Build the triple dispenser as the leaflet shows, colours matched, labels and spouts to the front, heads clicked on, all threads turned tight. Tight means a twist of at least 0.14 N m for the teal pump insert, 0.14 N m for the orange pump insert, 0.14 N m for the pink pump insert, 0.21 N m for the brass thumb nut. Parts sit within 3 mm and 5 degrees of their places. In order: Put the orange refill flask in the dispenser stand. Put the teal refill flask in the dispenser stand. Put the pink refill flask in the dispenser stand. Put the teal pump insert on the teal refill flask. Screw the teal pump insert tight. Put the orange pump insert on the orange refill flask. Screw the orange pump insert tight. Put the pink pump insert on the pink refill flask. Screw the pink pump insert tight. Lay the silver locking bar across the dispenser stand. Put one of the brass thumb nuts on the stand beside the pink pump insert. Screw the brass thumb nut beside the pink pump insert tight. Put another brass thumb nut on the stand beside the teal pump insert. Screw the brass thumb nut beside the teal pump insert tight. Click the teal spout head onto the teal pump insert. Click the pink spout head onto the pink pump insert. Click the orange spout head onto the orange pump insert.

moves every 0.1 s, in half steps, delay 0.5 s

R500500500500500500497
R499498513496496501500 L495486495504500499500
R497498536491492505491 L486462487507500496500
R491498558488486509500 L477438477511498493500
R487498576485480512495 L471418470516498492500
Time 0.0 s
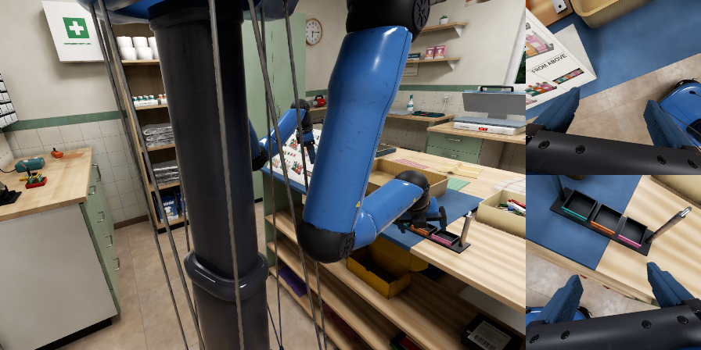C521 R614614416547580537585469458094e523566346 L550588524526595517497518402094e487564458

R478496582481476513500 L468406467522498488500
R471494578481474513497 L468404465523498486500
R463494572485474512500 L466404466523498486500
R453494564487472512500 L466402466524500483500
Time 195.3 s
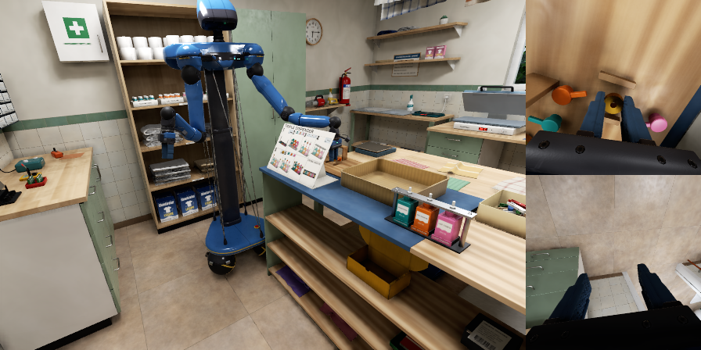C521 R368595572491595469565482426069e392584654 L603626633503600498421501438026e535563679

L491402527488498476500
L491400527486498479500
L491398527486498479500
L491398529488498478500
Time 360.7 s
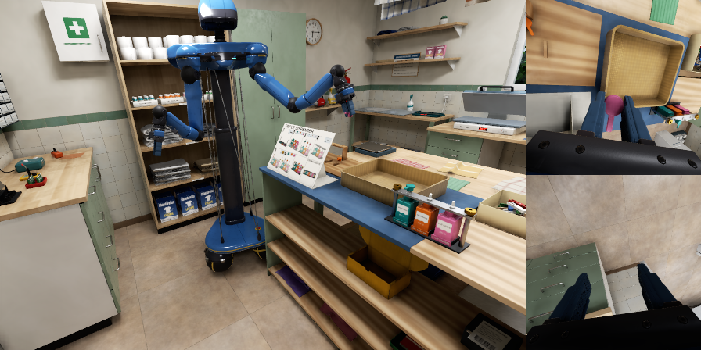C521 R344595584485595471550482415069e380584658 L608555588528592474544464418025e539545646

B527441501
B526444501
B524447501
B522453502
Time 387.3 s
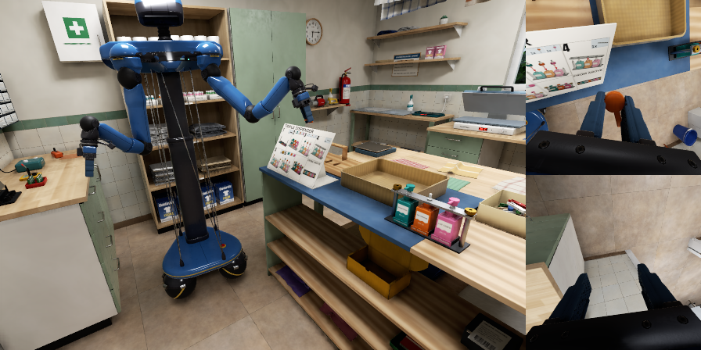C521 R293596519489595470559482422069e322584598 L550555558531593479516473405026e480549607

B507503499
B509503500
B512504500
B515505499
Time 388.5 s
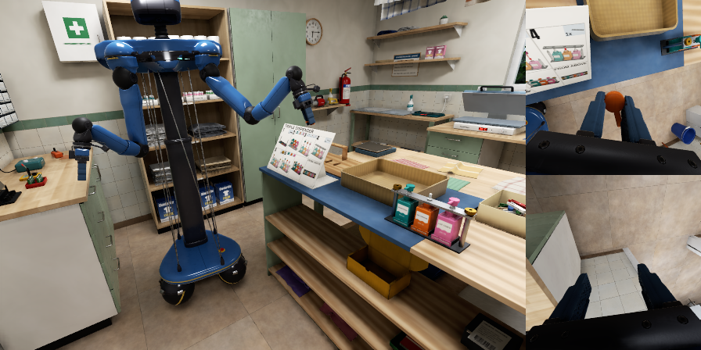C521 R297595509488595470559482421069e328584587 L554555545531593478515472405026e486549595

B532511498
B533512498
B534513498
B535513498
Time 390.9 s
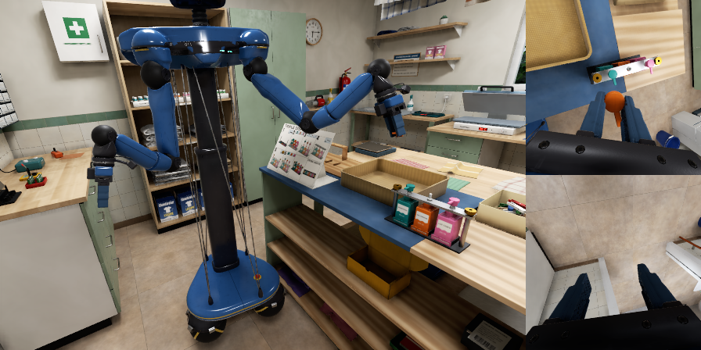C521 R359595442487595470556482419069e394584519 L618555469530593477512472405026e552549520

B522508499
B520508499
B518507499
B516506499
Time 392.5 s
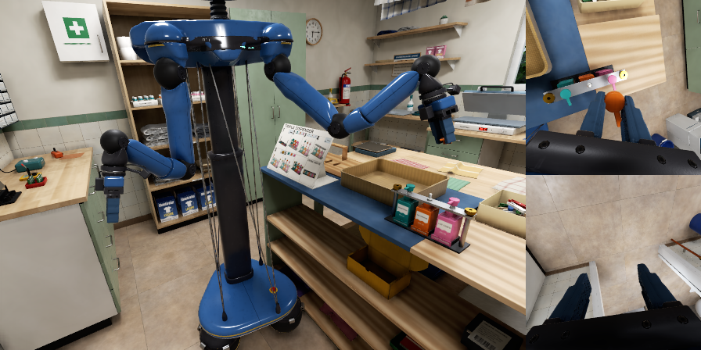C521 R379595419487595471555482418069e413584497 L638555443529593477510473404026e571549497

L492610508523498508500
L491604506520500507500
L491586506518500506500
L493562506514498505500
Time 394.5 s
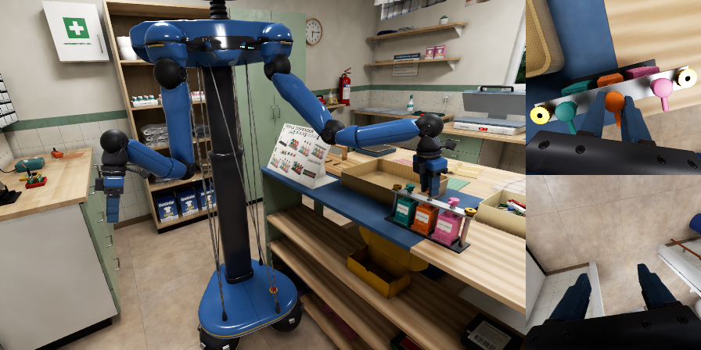C521 R379595419487595471555482418069e413584497 L635600445521598502513500401026e565555497

hold
hold
hold
L500504500
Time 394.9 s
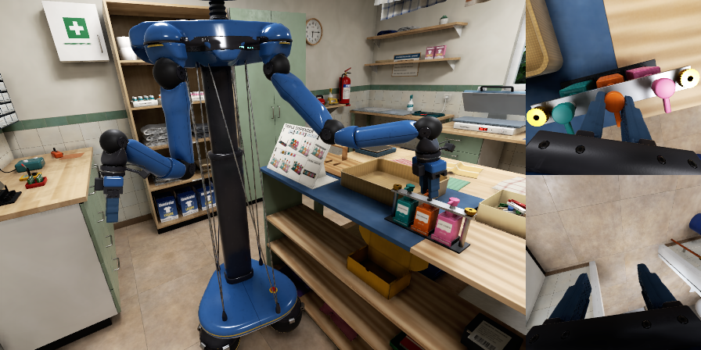C521 R378595420487595470555482418069e413584497 L635602445522598502513499401026e564555497

L500496500
L500494500
hold
hold
hold
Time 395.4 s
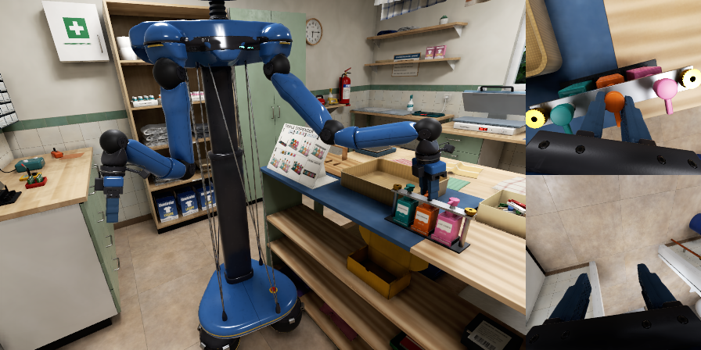C521 R378595420487595471555482418069e413584497 L635602445521598502513499401026e564555497

hold
L500498500
L500500500500500500513
hold
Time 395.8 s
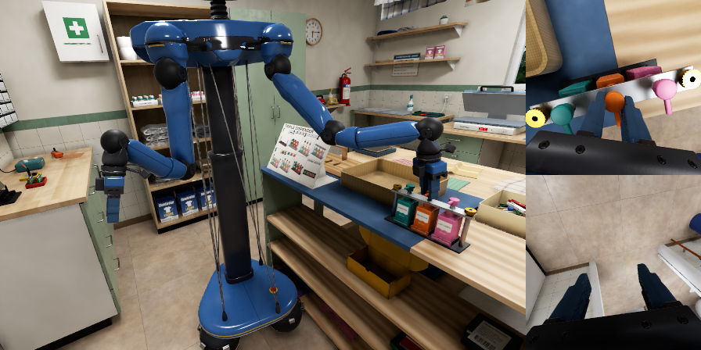C521 R379595419487595471555482418069e413584497 L635602445520598502513500401026e564555497

hold
hold
L498498501
L496484501
L490464503499500498518
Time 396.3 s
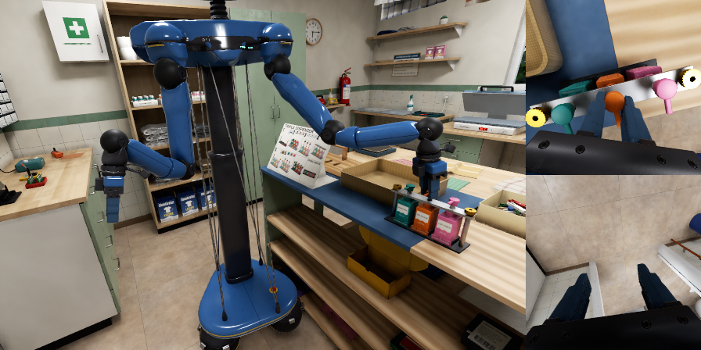C521 R379595419487595471555482418069e413584497 L635602445520598502513500401027e564555497

L483442507493500496500
L477428514488500495525
L473422522486502493500
L467426525483502492522
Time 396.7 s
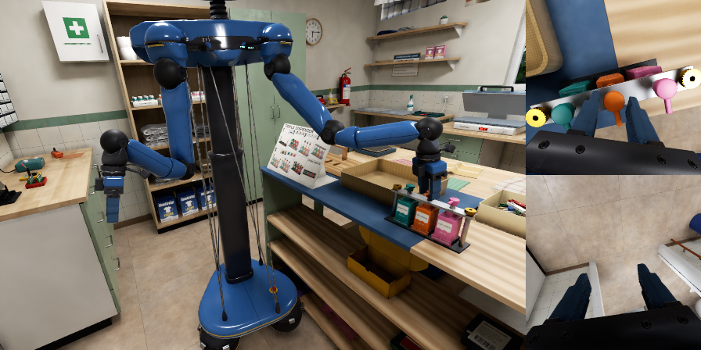C521 R379595419487595471555482418069e413584497 L635602445520598502513500401039e564555497

L455444533480502495500
L446464539481502497500
L452488538484502500500
L463506531488502503500
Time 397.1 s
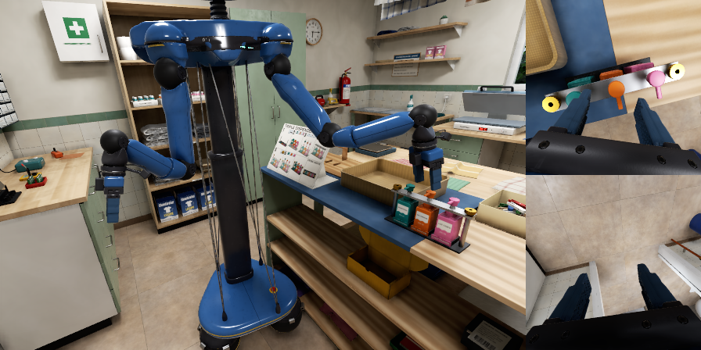C521 R379595419487595471555482418069e413584497 L631588447524597496513493401077e561560501

L480508518
L493504506
hold
hold
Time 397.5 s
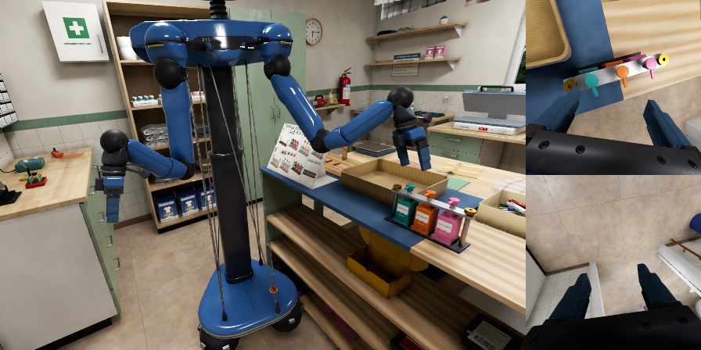C521 R379595419487595471555482418069e413584497 L621577455528594482510478403093e554569509

hold
hold
hold
hold
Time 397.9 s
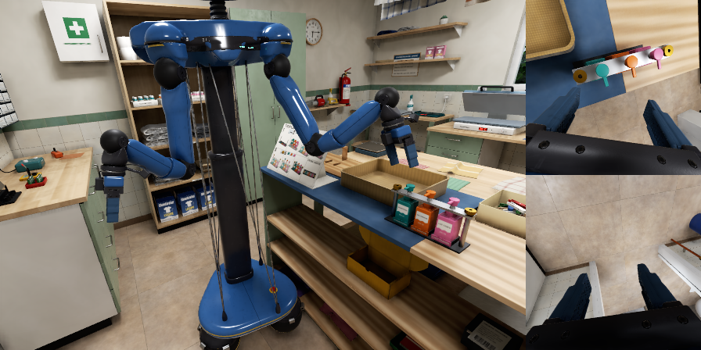C521 R379595420487595471555482418069e413584497 L617578458527594478510475404093e552571512

hold
hold
hold
hold
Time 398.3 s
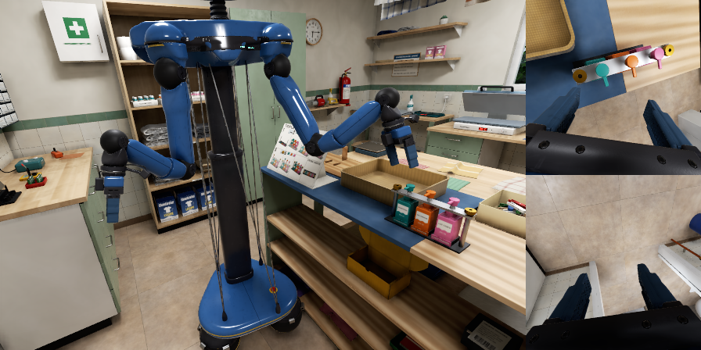C521 R379595419487595471555482418069e413584497 L617579458526594478510475404093e552571512

hold
hold
hold
hold
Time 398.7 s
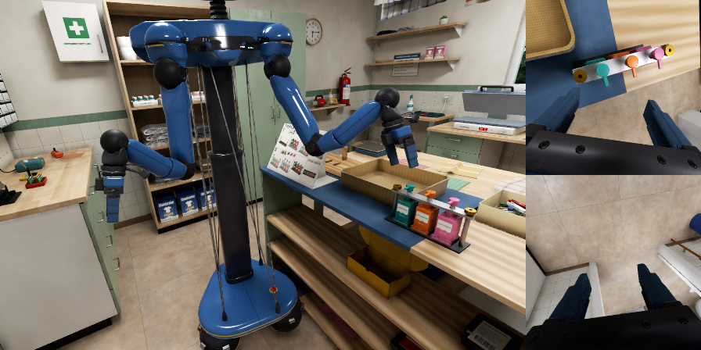C521 R379595419487595471555482418069e413584497 L617579458526594478510475404093e552571512

hold
hold
hold
hold
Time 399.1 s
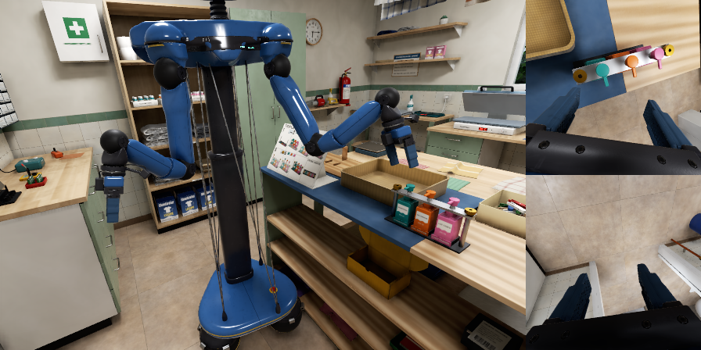C521 R379595419487595471555482418069e413584497 L617579458526594478510475404093e552571512

done
